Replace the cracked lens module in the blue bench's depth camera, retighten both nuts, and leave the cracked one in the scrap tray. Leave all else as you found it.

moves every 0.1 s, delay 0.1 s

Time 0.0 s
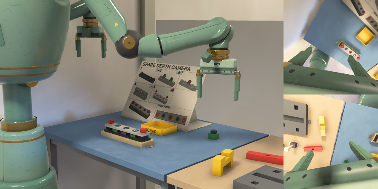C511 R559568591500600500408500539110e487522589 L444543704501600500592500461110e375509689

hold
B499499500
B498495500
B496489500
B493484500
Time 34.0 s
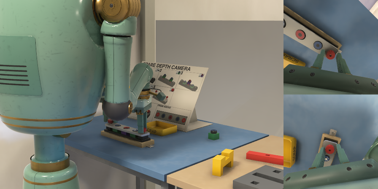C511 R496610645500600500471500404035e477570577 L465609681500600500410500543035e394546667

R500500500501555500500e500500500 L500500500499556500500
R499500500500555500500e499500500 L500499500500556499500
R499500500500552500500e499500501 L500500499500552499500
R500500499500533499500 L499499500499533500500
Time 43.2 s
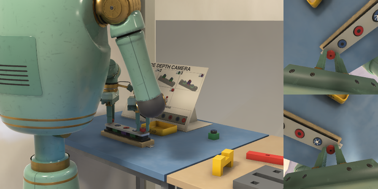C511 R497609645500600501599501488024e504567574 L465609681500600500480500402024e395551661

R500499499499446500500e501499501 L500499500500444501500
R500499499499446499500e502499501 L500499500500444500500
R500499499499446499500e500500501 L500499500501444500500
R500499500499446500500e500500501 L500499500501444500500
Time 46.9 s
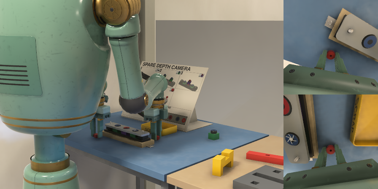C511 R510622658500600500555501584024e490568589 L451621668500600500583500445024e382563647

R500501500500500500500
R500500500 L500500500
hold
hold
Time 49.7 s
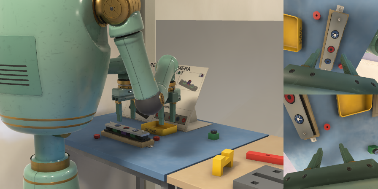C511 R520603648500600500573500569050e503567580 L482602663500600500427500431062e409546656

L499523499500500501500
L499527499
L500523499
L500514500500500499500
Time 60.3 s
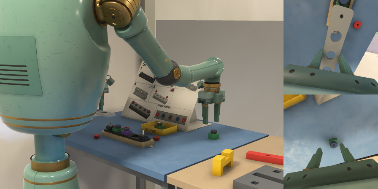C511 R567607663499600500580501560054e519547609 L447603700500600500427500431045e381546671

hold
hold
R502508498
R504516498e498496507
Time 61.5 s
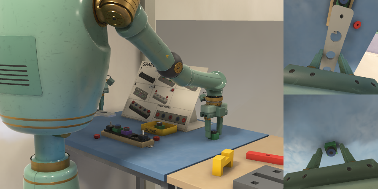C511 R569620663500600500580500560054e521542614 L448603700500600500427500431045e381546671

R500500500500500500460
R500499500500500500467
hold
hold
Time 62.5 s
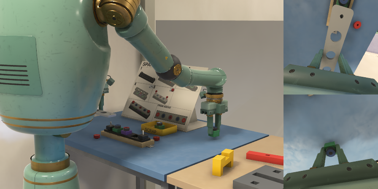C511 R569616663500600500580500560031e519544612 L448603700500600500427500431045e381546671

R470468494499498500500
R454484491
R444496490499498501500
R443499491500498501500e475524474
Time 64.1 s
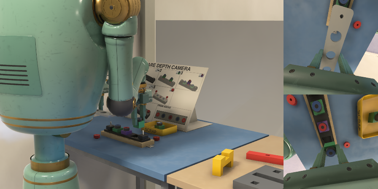C511 R491606653500600500573500569031e479569585 L447603700500600500427500431045e381546671

R499513499e501501496
hold
hold
hold
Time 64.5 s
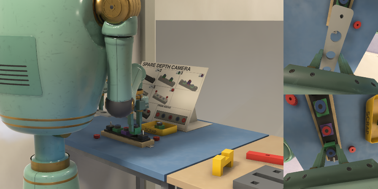C511 R489611653500600500573501569031e479570583 L447603700500600500427500431045e381546671

hold
hold
R501499500
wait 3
R500504500
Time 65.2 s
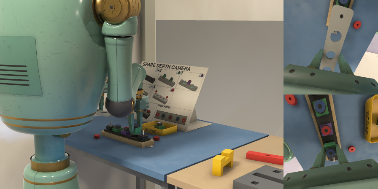C511 R489611653500600500573500569031e479569583 L447603700500600500427500431045e381546671

R499508500
R499509500
R500507500e502500498
R500506500e503501498
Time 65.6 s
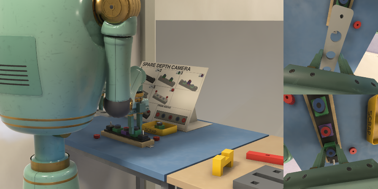C511 R489614653500600500573501569031e478569583 L447603700500600500427500431045e381546671

R500505499
R500505499
R500504500
hold
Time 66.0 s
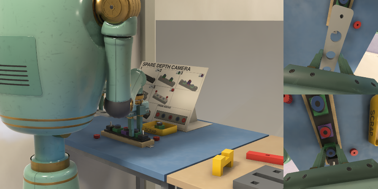C511 R489616653500600500573500569031e478570583 L447603700500600500427500431045e381546671

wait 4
R499500499
hold
hold
hold
R499500500500500500515
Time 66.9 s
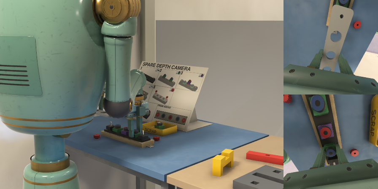C511 R489617653500600500573500569031e477570582 L447603700500600500427500431045e381546671

hold
hold
hold
R500494500 L504500496
R500482500 L511500489
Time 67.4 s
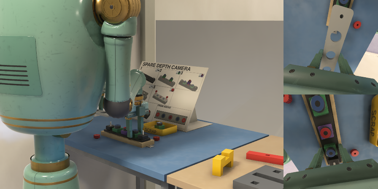C511 R489617653500600500573500569046e477570583 L447603700500600500427500431045e381546671

R507471499 L520499479
R517466497 L528499470
R531471495500504500500 L533500464
R545483492500512500500 L535500462
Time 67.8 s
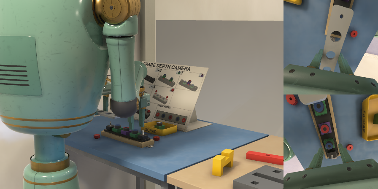C511 R492607653500600500572500569046e485570583 L455603692500600500427500431045e386547669

R552494491500518500500 L536500461
R550498491500520500500 L537500461
R541499492500521500500 L534502464
R531499494500520500500 L530504468
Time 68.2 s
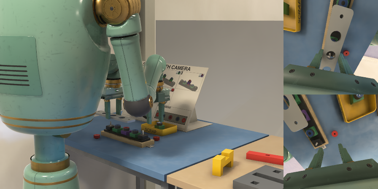C511 R511603650500600500586500552046e494569582 L470604676499600500428500431045e399547663

R519500497500527499500 L524505473
R508500498500540499500 L518505480
R501500499500550499500 L511504488
R499499500500553499500 L505501494
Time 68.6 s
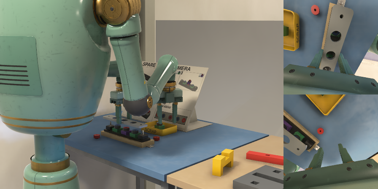C511 R521603648500600500599500512046e492568585 L480606665499600500427499431045e409547656

R498500500500553499500e473497515
R498500500500553499500e484497509
R499499500500541499500e496499502
R500499500500521500500 L500500500
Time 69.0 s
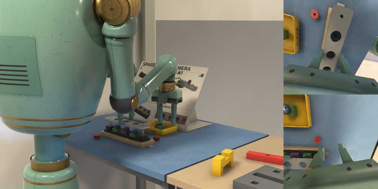C511 R520603648500600500580500440046e482568590 L482606663500600500427500431045e410546655

R500500500500506500500
hold
hold
L499502500
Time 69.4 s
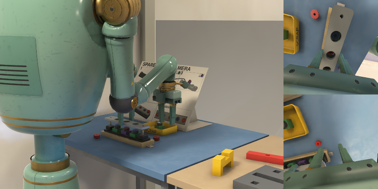C511 R520603648500600500567500426046e482568590 L482607663500600500427500431045e410546655

R500499499 L499506500
L499508500
L500508499
L500508499
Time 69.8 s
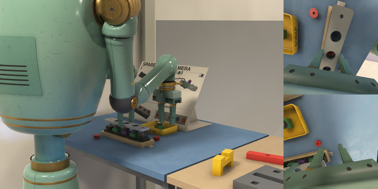C511 R520603648500600500567500426046e482568590 L482609663500600500427500431045e410547655

L500508500
L500506500
L500505500
L500504500
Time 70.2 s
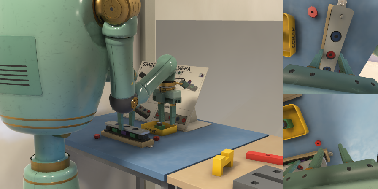C511 R520603648500600500567500426046e482568590 L482612663500600500427500431045e411547654

hold
L500501499
hold
hold
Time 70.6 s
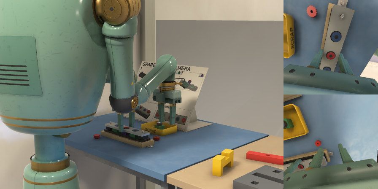C511 R520602648500600500567500426046e482568590 L482613663500600500427500431045e411547653

hold
L499500500500500500513
hold
hold
L500499500
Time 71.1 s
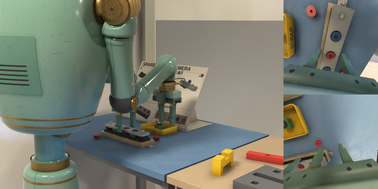C511 R520603648500600500567500426046e482568590 L482614663500600500427500431058e411547653

L500493500
L500483500
R496500504500496500500 L492476501500496500486
R489500511500488500500 L477475503500488500500
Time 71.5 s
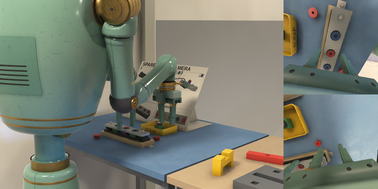C511 R520603648500600500567500426046e482568590 L481609663500600500428500431058e410547654

R482501517500482500500 L462481505500482500500
R477504522500480500500 L451490507500480500500
R479507520500479500500 L449498507500480501500
R486510515500479500500e506500501 L453503507499479501500
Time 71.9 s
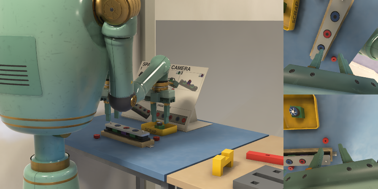C511 R513604656500600500584500445046e481567593 L465602666501600501447501415044e395552659

R493509507500484500500e512501496 L463508505499479501500
R498505502e509501496 L476512503500479501500
L487510501500484501500
L494506500500492501500
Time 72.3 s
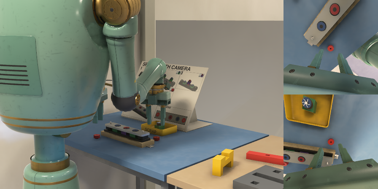C511 R510607659500600499592499462046e483567593 L452606668501600500474501404044e381556659

R500500499
hold
L500499500
R500504500 L499504500
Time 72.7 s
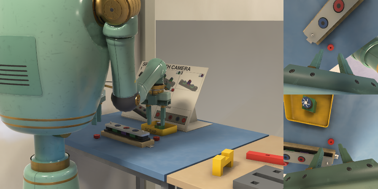C511 R510607658500600500592500462046e483567593 L451607668500600500478500403044e379557658

R499513499 L499513500
R499523499e494501497 L499522500
R500528499e499502495 L500527500
R501527499e499501496 L499527499
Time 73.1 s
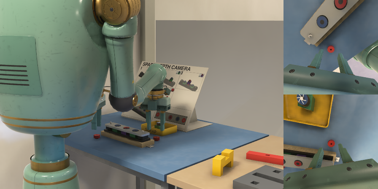C511 R510614658500600499592500461046e481567593 L451613668500600500478500403044e380558657

R501523499 L499522499
R499514500 L500514500
R499506500
L500501499
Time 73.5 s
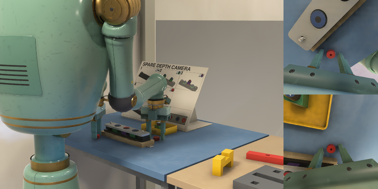C511 R510622658500600499592500461046e481567592 L451621668500600500477500403044e380559655

hold
R500499499501499500460 L500500500500500500460
R500499500500499500460 L500499500500500500460
R500500500500500500469 L500499500500500500471
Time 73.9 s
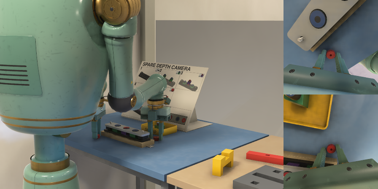C511 R510622658500600500592500462025e480567592 L451621668500600500477500403025e380559655

R500500500
hold
hold
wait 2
R500493500 L500490499
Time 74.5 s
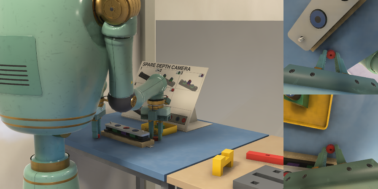C511 R510622658500600500592500462024e480567592 L451621668500600500477500403024e380559655

R500487500500499500500 L500478500500498500500
R500479500500493500500 L501465501500492500500
R500474499500486500500 L503459503500485500500
R500469499500482500500 L511459510500481501500
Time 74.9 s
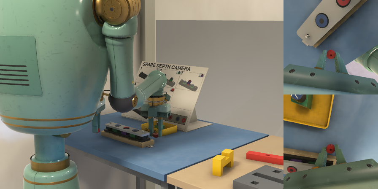C511 R510617658500600500594500465024e482567591 L451613668500600500482500402024e379558656

R498467497499481501500 L519464518499479501500
R493468493499482501500e532499490 L525476523499479500500
R487473488500482501500e532499485 L526489524500480500500
R482482483500482501500e525500482 L521497520501480500500
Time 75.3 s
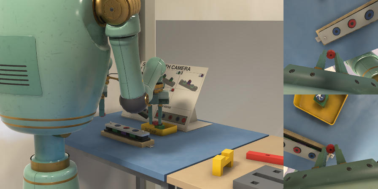C511 R509604657501600500600499491024e492567588 L458599675500600499511499401024e387554660

R480490480499481501500e518500481 L516499515501477500500
R481496481499481501500 L508500508501465500500
R483498484499481500500 L503500503501451500500
R487500487499482500500 L500500500501444500500
